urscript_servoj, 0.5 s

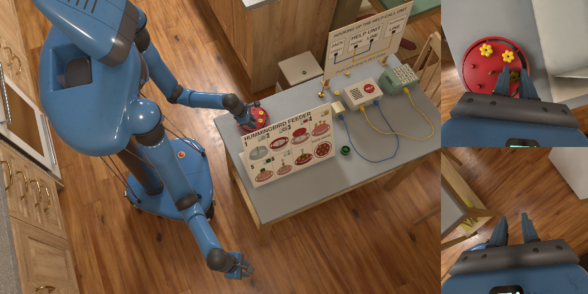R joints 73 28 95 22 -106 135, 321 -714 143, 42 -13 -90, -31 -95 0, 31. L joints -36 12 105 -10 -92 -160, 510 -47 64, 43 -10 -90, -24 -97 0, 23. Torso joints 641. Base. Camera 297 -890 1690, 2 42 -91, 98 -20 -7
servoj([1.2671, 0.4925, 1.6529, 0.3829, -1.8500, 2.3478]) # right
rq_move(172) # right
servoj([-0.6237, 0.2030, 1.8274, -0.1716, -1.6014, -2.7998]) # left
rq_move(191) # left
set_torso([0.641])
set_base([0.000, 0.000, 0.0000])

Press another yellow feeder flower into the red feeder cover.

servoj([-0.6231, 0.2104, 1.8344, -0.1712, -1.6170, -2.8036]) # left
rq_move(255) # left
set_base([0.000, 0.000, 0.0003])
